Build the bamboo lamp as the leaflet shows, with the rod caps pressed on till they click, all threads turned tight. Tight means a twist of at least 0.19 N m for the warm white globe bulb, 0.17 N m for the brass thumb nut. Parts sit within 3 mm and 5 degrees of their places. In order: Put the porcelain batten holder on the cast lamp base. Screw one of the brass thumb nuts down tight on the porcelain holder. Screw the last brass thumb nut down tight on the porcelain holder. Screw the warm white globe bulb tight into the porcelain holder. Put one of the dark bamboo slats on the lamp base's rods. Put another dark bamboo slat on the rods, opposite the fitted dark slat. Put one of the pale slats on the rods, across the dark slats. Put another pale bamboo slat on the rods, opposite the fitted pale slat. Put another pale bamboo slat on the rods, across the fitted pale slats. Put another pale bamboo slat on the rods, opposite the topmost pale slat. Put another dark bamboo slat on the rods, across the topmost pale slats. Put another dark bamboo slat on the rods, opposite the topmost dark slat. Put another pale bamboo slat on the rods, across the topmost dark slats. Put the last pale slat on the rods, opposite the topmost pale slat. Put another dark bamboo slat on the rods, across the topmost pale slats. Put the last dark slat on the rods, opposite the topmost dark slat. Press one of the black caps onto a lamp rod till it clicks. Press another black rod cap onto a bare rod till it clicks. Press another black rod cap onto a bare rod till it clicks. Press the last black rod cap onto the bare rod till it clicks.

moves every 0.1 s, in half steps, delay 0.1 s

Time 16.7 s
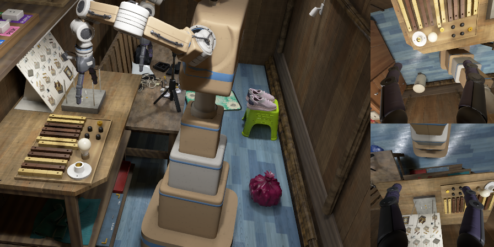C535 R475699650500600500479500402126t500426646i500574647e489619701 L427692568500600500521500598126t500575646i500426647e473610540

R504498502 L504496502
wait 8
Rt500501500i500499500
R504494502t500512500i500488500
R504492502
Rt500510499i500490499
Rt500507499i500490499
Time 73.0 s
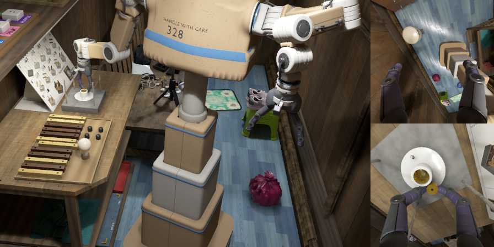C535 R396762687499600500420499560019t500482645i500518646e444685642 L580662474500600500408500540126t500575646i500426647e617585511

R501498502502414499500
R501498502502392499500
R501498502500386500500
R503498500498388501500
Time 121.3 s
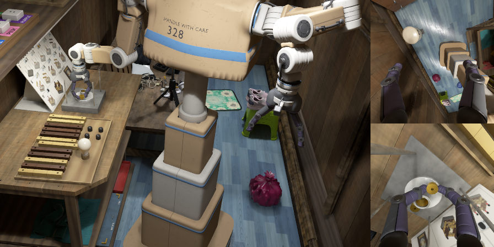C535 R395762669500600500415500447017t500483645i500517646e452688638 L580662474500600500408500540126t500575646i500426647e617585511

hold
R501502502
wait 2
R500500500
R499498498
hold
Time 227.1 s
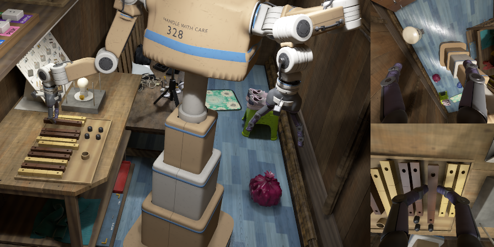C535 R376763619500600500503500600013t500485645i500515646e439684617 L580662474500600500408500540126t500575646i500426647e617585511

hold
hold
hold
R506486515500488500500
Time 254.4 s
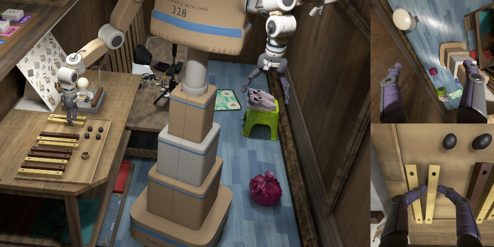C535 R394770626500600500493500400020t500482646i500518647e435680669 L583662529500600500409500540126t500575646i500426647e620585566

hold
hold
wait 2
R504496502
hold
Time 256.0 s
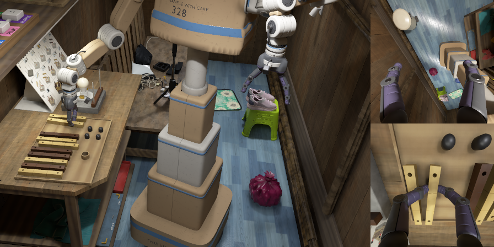C535 R394770626500600500493500400013t500486645i500516646e435680669 L582662529500600500409500541126t500575646i500426647e620585566

R501466502
R501456502
R502456503
R501464504
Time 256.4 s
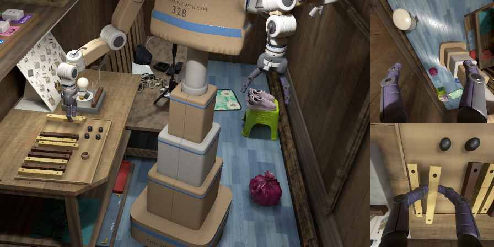C535 R394763625500600500493500400013t500486645i500516646e437682671 L583662529500600500409500540126t500575646i500426647e620585566

R500478503
hold
R501496502
hold
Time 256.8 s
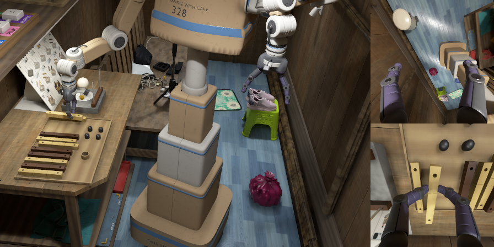C535 R394760626500600500493500400013t500486645i500516646e439682671 L583662529500600500409500540126t500575646i500426647e620585566

hold
R500480514
R499460530
R499436550498496501500
R499418564
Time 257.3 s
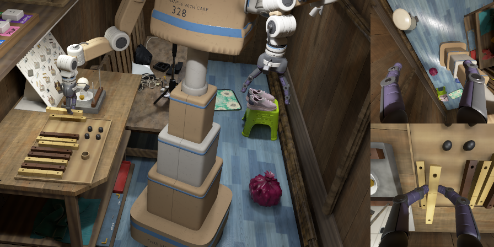C535 R394754629500600500493500400013t500486645i500516646e441684672 L582662529500600500409500540126t500575646i500426647e620585566

R500408576501496502500
R502404582503494500500
R502412586
R506424591504496499500e523494467
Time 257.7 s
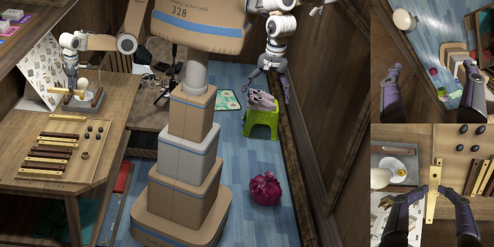C535 R394736645499600498497498400013t500486645i500516646e453686666 L583662529500600500409500540126t500575646i500426647e620585566

R512452600e524504503
R521478605503498500500e527512525
R530498611e533512526
R537508611503498500500
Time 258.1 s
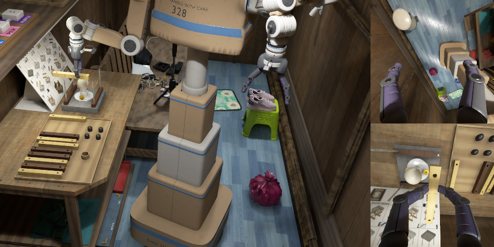C535 R397728666498600499498499400013t500486645i500516646e459686663 L583662529500600500409500540126t500575646i500426647e620585566

R538504595503496500500
R536498578
R527496555
R518496536
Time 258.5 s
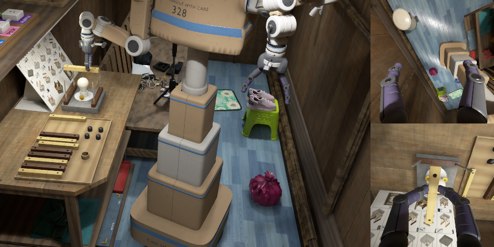C535 R405729685498600500500500400013t500486645i500516646e465687665 L583662529500600500409500541126t500575646i500426647e620585566

R509496520t500523489i500463478
R505496514
hold
R501498504
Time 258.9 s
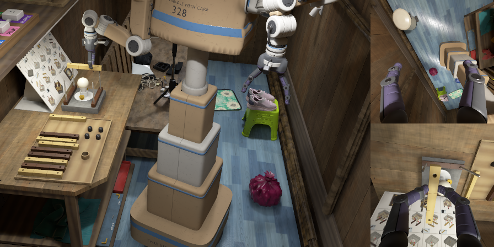C535 R406728688498600500500500400013t500486645i500516646e466687665 L583662529500600500409500540126t500575646i500426647e620585566

hold
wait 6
R500500503
hold
hold
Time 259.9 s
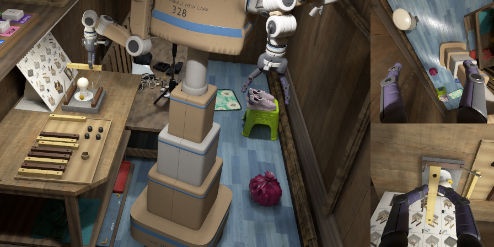C535 R406729689498600500500500400013t500486646i500516646e466687665 L583662529500600500409500540126t500575646i500426647e620585566

hold
R501498512t500524487i500464479
R501500529498498501500
R501506536
R499512530501500502500
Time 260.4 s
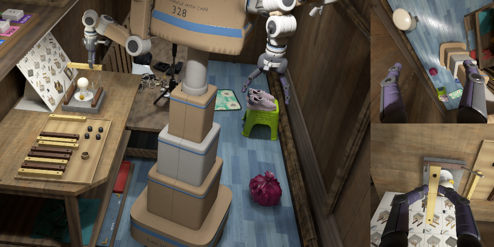C535 R406729691498600500500500400013t500486645i500516646e465687666 L583662529500600500409500540126t500575646i500426647e620585566

R500516517
R500520507
R501516502
hold
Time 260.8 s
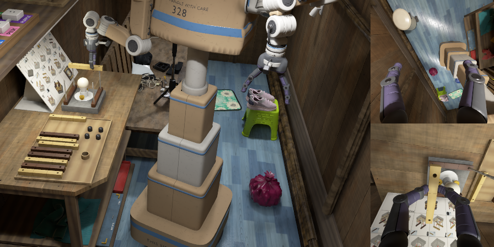C535 R406732695497600500500500400013t500486645i500516646e466688668 L583662529500600500409500540126t500575646i500426647e620585566

R500498503498500501500
R500498503
hold
hold
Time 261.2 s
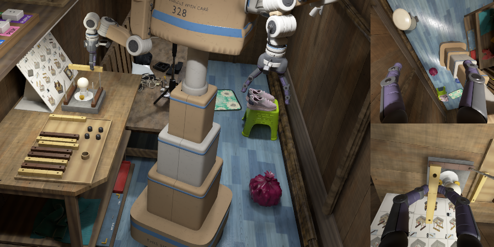C535 R406733695497600500500500400013t500486645i500516646e466688668 L583662529500600500409500540126t500575646i500426647e620585566

hold
R501508502
R500528503
R501554504
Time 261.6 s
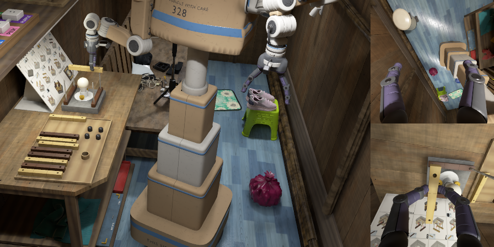C535 R406736695497600500500500400013t500486645i500516646e467688670 L583662529500600500409500540126t500575646i500426647e620585566

R500576503
R501582502
R501578502
R501560502
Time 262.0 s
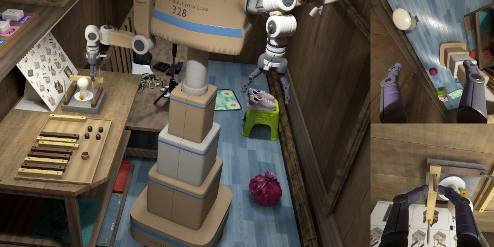C535 R406751695498600500501500400013t500486645i500516646e470689678 L583662529500600500409500540126t500575646i500426647e620585566

R501540502
R501520502t500513495i500480492
R500508500500500500500t500501500i500499500
Rt500498500i500502500
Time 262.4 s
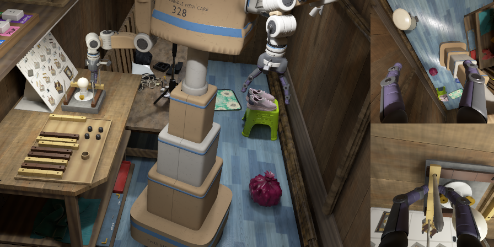C535 R406759695497600500500500400014t500486646i500516646e472689686 L583662529500600500409500541126t500575646i500426647e620585566

Rt500497499i500504500
R500500503
hold
Rt500498500i500500499
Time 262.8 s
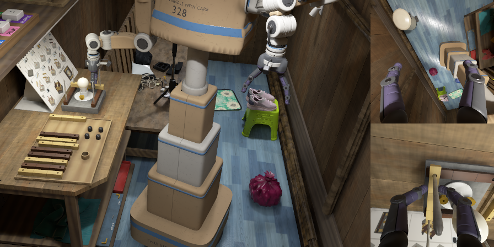C535 R406759695498600500500500400021t500482645i500520647e472689686 L583662529500600500409500541126t500575646i500426647e620585566

Rt500498501i500499500
Rt500498501
R498488501
R498470501
R492452503500508500500
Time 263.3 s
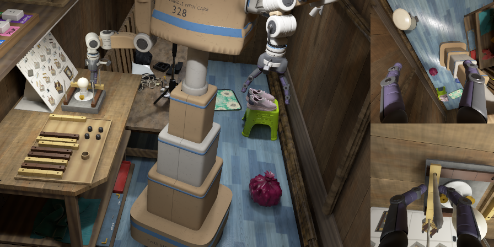C535 R406758695497600500501500400023t500480646i500520647e472689686 L583662529500600500409500540126t500575646i500426647e620585566

R479440508500522500500
R459440505499536498500i500501500
R437444493499550498500
R419454479500560497500
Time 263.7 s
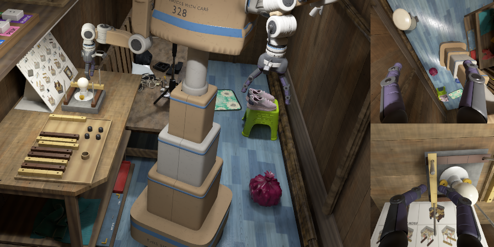C535 R400746695497600500481500402023t500480646i500520647e467689679 L583662529500600500409500540126t500575646i500426647e620585566

R411464465500566497500
R409472454499568498500
R404476448497568500500
R408478450498564501500
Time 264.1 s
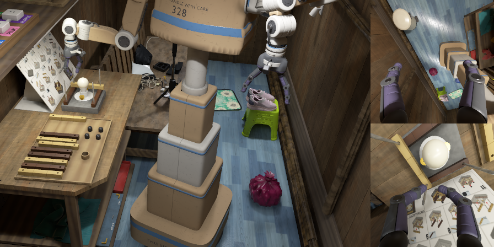C535 R381739687500600501438501422024t500480646i500520647e450688683 L582662529500600500409500540126t500575646i500426647e620585566

R412478455498560501500
R427482463498552501500
R450486474497536502500
R470490485497522502500
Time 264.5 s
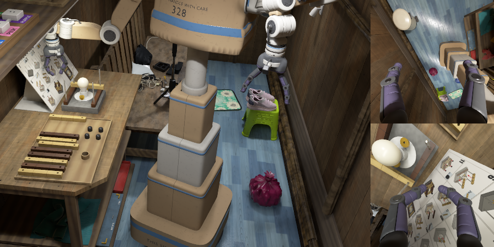C535 R364736677501600501412501453024t500480646i500520647e433681682 L582662529500600500409500540126t500575646i500426647e620585566

hold
R500496500501502502500
hold
hold
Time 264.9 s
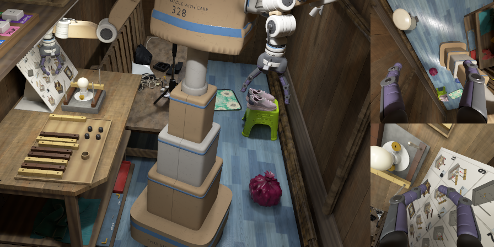C535 R361735676500600501409500459024t500480646i500520647e429679682 L582662529500600500409500540126t500575646i500426647e620585566

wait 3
R503496500
hold
R503496500
hold
hold
B501500500
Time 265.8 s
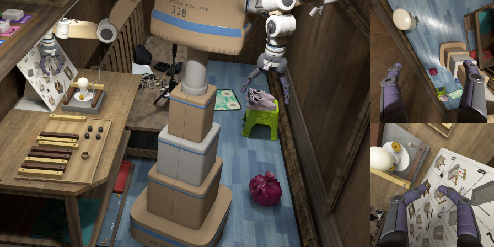C535 R361735676500600501409500459024t500480646i500520647e429679682 L582662529500600500409500540126t500575646i500426647e620585566

B505502500
B511504500
B517506500
B522508500
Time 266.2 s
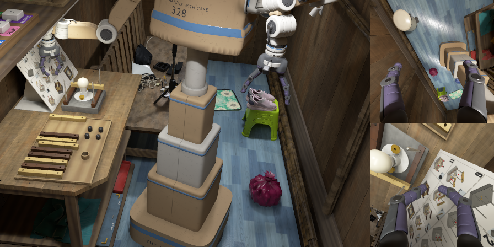C535 R361735673500600500409500459024t500480646i500520647e429679679 L582661527500600500409500541126t500575646i500426647e619585564

B527510500
B532512500
B536513500
B541515500
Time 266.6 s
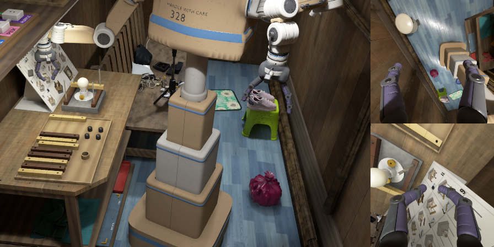C535 R360735660500600501409500459024t500480646i500520647e428679668 L581662513500600500409500540126t500575646i500426647e619585552

B542515500
B546517500
B547517500
B547517500
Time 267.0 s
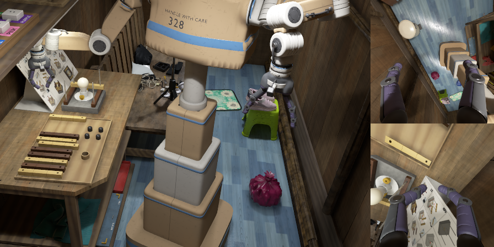C535 R359735641500600501409500459024t500480646i500520647e427679649 L580661494500600500409500540126t500575646i500426647e617585534

B546517500
B545516500
B544516500
B541515500
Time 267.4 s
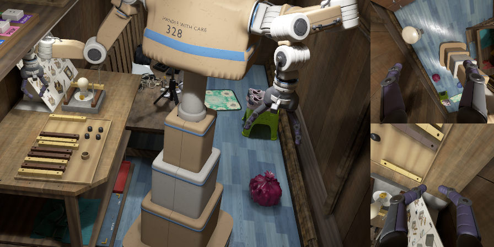C535 R357735620500600501409500459024t500480646i500520647e425679628 L579661473500600500409500540126t500575646i500426647e616585513

B537513500
B535512500
B529511500
B524509500
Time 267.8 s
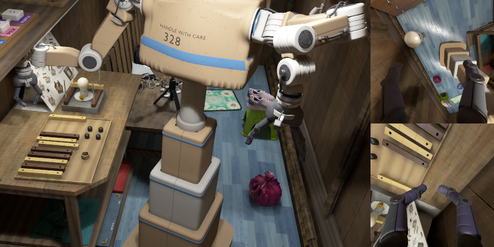C535 R356735603500600501409500459024t500480646i500520647e424679611 L577662457500600500409500541126t500575646i500426647e615585496

B518507500
L502496506 B513505500
B507502500
hold
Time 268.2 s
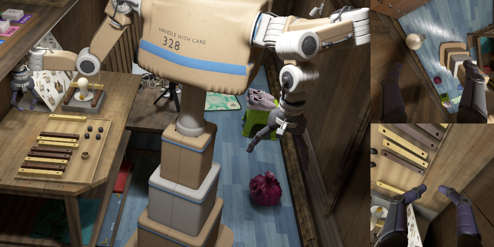C535 R356735596500600501409500459024t500480646i500520647e424679602 L577662449500600500409500541126t500575646i500426647e615585487

hold
hold
hold
hold
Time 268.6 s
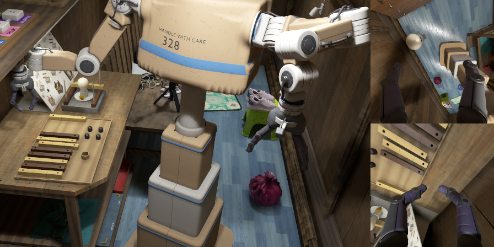C535 R356735596500600501409500459024t500480646i500520647e424679601 L577661449500600500409500540126t500575646i500426647e615585486

hold
hold
hold
R507504500500514500500t500503500i500496500
R514510495500530500500t500506498i500491497
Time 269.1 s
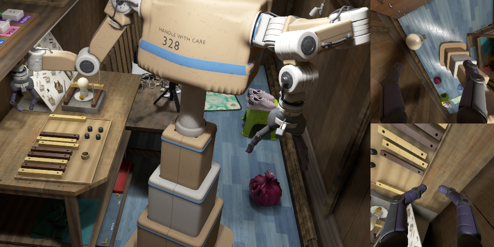C535 R356735596500600501409500459024t500480646i500520647e423679601 L577662449500600500409500541126t500575646i500426647e614585486

R522518489500548500500t500502500i500497500
R528524488500562500500t500507497i500489496
R531528485500570500500t500499501i500501501
R534530486498576501500i500503501
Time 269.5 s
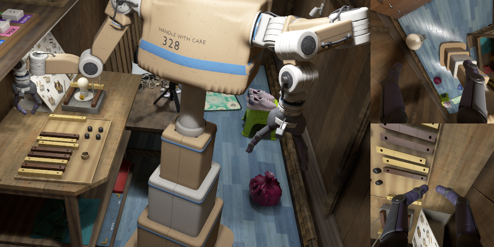C535 R360740593500600501400500496008t500487644i500511644e428681600 L577662449500600500409500541126t500575646i500426647e614585486

R534530486498576501500
R534532486500576500500i500503501
R531532485500576500500
R531532485500576500500
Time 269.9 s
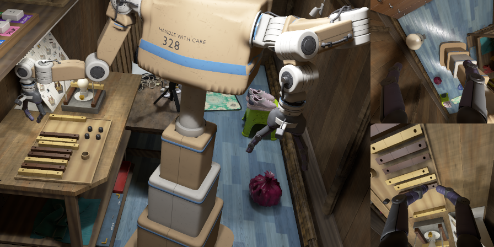C535 R366746590500600500410500543016t500483646i500516646e432683599 L577662449500600500409500541126t500575646i500426647e614585486

R533530484500574500500
R531528485500574500500
R532530487500574500500
R532530487503572500500
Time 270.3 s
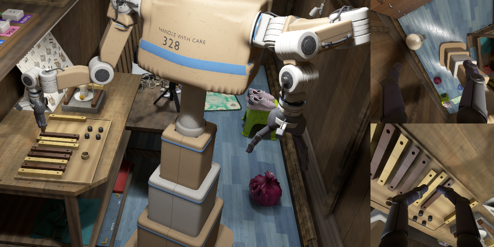C535 R373754587500600499453501588016t500483646i500516646e438685594 L577662449500600500409500541126t500575646i500426647e614585486

R528526488503566500500
R524520488500552500500
R515514494500536500500
R510508497500524500500
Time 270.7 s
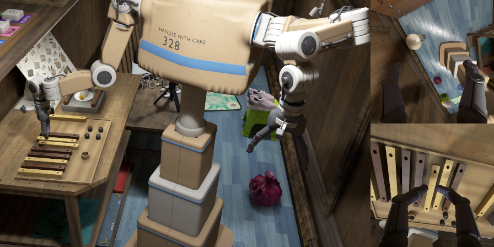C535 R378759584500600500491500600016t500483646i500516646e440685589 L577662449500600500409500541126t500575646i500426647e614585486

R504504499500514500500
R504500499500508500500
hold
R501498502
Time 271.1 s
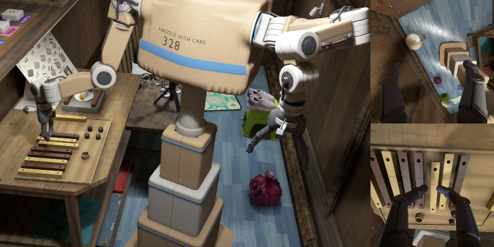C535 R380761583500600500504500600016t500483646i500516646e440684587 L577662449500600500409500541126t500575646i500426647e614585486

hold
hold
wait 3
R499514506
R499530508500498500500
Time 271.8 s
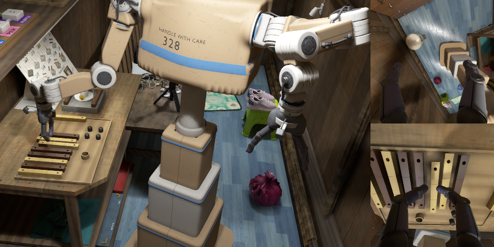C535 R380761583500600500504500600016t500483646i500516646e440684587 L577662449500600500409500541126t500575646i500426647e614585486

R500534507
R499530506
R500524503
R499518498
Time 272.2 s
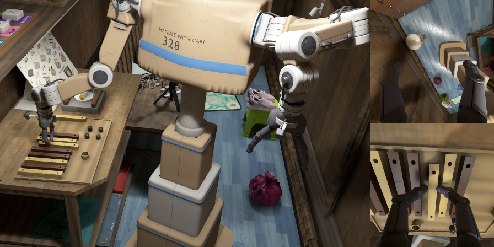C535 R379769585501600500504500600016t500483646i500516646e438683585 L577662449500600500409500541126t500575646i500426647e614585486

R500510497
hold
hold
hold
R502500503t500509497i500487495
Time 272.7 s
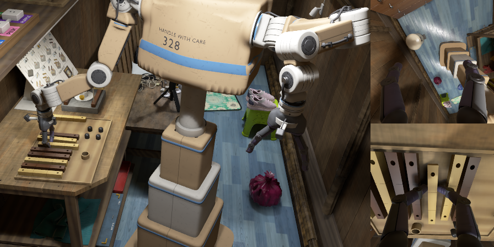C535 R379770584500600500504500600018t500483646i500517647e437683585 L577662449500600500409500540126t500575646i500426647e614585486

R502502503t500518492i500474488
R501500502t500525487i500465480
hold
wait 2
R501492502
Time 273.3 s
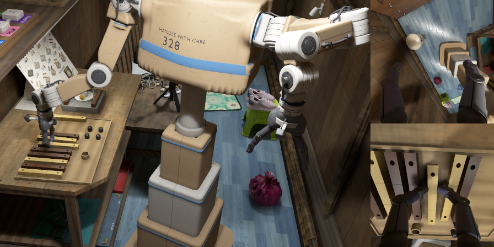C535 R379771584500600500504500600013t500485645i500515646e437683585 L577662449500600500409500541126t500575646i500426647e614585486

R501482502
R500466503
R501454502
R503456500
